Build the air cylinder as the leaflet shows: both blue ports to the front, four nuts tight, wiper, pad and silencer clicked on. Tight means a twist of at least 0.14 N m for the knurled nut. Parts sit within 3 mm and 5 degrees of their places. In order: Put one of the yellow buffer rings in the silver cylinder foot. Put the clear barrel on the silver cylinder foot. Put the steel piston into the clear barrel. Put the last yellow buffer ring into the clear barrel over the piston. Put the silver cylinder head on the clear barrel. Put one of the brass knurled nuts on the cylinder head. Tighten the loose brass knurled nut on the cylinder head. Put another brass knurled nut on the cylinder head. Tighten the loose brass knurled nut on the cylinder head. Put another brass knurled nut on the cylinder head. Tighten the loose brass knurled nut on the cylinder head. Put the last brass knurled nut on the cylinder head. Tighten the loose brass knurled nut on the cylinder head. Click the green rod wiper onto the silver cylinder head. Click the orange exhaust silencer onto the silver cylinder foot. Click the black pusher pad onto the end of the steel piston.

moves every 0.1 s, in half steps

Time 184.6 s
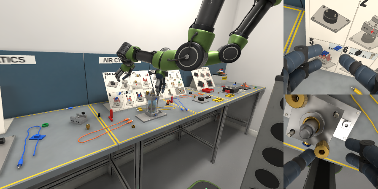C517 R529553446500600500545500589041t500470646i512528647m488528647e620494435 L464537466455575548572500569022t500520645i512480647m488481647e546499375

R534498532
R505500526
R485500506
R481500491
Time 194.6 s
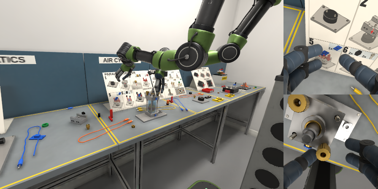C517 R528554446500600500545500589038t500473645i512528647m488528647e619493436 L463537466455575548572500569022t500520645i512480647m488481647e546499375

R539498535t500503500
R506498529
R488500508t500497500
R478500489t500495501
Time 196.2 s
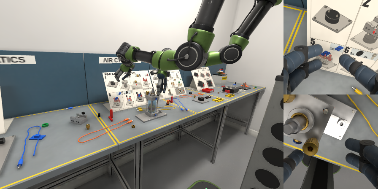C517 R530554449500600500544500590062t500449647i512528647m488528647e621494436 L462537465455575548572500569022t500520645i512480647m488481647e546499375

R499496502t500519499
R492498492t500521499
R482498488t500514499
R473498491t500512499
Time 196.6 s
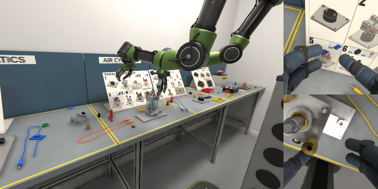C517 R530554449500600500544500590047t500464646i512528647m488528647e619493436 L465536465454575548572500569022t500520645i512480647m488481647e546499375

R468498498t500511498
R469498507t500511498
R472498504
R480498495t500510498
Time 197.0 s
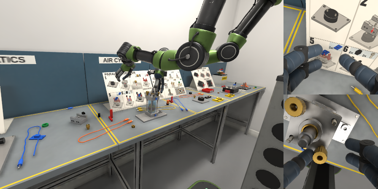C517 R525554448501600500544500590042t500469646i512528647m488528647e615491437 L464537465455575548572500569022t500520645i512480647m488481647e546499375

R510498483t500509498
R540498479
R560498498t500503499
R563500524t500503499
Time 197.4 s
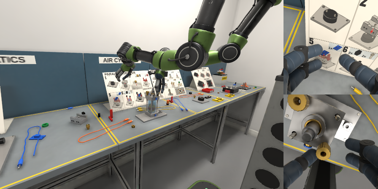C517 R528554446500600500545500589037t500474645i512528647m488528647e619493436 L464537466455575548572500569022t500520645i512480647m488481647e546499375

R537498535
R508498529t500502500
R488500508t500498501
R480500489t500495501
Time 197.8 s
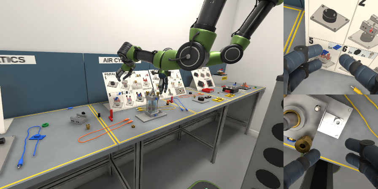C517 R532554450501600499545500590034t500477644i512528647m488528647e621494436 L464536466455575548572500569022t500520645i512480647m488481647e546499375

R473498485t500493502
R465498487t500490502
R459498495t500486503
R454498500t500482504
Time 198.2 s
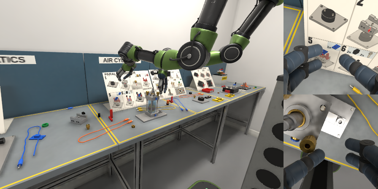C517 R531554449501600499544500590027t500484642i512528647m488528647e619493437 L465536466454575548572500569022t500520645i512480647m488481647e546499375

R447498496t500479504
R445498490t500476505
R464498481t500472505
R485496475t500467505
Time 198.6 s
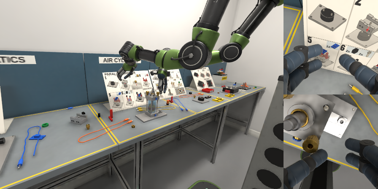C517 R531554448502600499543500590024t500487641i512528647m488528647e617492437 L466535466454575548573500569022t500520645i512480647m488481647e546499375

R491496474t500463505
Rt500459505
Rt500468501
Rt500506500
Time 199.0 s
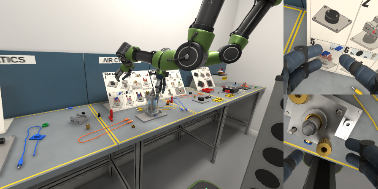C517 R527554445500600500544500590062t500449647i512528647m488528647e619494435 L462537465455575547572500569022t500520645i512480647m488481647e546499375

Rt500520499
Rt500521499
hold
hold
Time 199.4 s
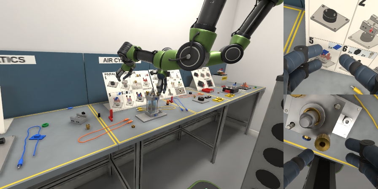C517 R530553445500600500545500589042t500469646i512528647m488528647e620494435 L465536465454575548572500569022t500520645i512480647m488481647e546499375

R499500498t500502500
R502498499
R506498498
hold
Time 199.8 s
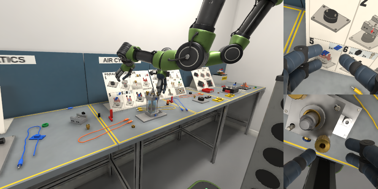C517 R529554445500600500545500589040t500471646i512528647m488528647e620494435 L464537465455575548572500569022t500520645i512480647m488481647e546499375

hold
hold
hold
hold
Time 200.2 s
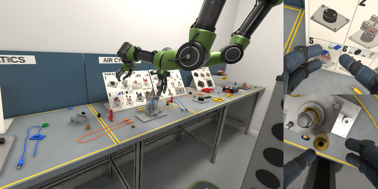C517 R530553445500600500545500589040t500471646i512528647m488528647e620494435 L464537465455575548572500569022t500520645i512480647m488481647e546499375

R480500495
R465500493
R465500493
hold
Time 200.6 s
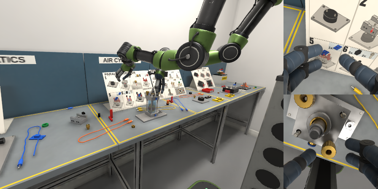C517 R525554444500600500545500589040t500471646i512528647m488528647e616492435 L464537465455575548572500569022t500520645i512480647m488481647e546499375

hold
hold
hold
hold
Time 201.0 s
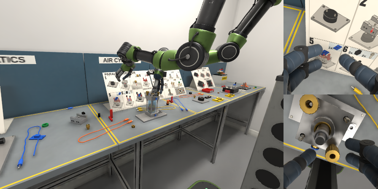C517 R524554444500600500545500589040t500471646i512528647m488528647e615492436 L464537465455575548572500569022t500520645i512480647m488481647e546499375

hold
R504498499
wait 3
R504498499t500505500i500495500m500494500
R504496499
Rt500505500i500495500m500494500
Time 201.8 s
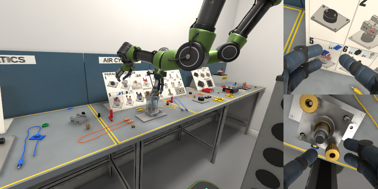C517 R524554444500600500545500589033t500474646i512525647m488524647e616492436 L464537465455575548572500569022t500520645i512480647m488481647e546499375

R502498499500494500500t500505500i500495500m500495500
R504500499500464500500t500504499i500497499m500497499
R504500499500428500500t500503500i500497500m500498500
R504500499500400500500t500504499i500497499m500496499
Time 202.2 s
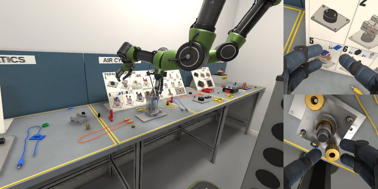C517 R525554444500600500531500595024t500479645i512521646m488520647e613491436 L464537465455575548572500569022t500520645i512480647m488481647e546499375

R504498499500392500500t500501500i500499500m500499500
R503498497498418499500
R503496497498452499500m500501500
hold
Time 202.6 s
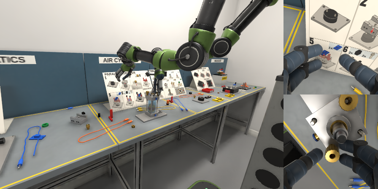C517 R525554444500600500483500599022t500480645i512519646m488519646e605486438 L464537465455575548572500569022t500520645i512480647m488481647e546499375

hold
hold
Rt500499500
Rt500503500i500497500m500496500
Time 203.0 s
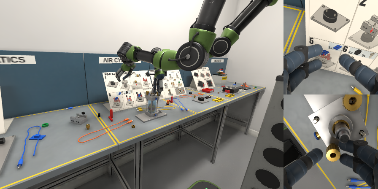C517 R525554444500600499480501598022t500480645i512519646m488519646e604485438 L464537465455575548572500569022t500520645i512480647m488481647e546499375

R502498501t500504500i500496500
R502496501m500496500
Rt500504500i500496500m500495500
Rt500504500i500496500
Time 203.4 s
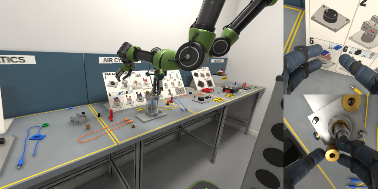C517 R525553444500600499480501598014t500484645i512516646m488515647e604485438 L464537465455575548572500569022t500520645i512480647m488481647e546499375

Rt500499500m500495500
R504500499t500501500i500501500m500499500
Rt500510496i500494498m500493497
R504502499t500519491i500487494m500486493
Rt500525487i500481492m500481491
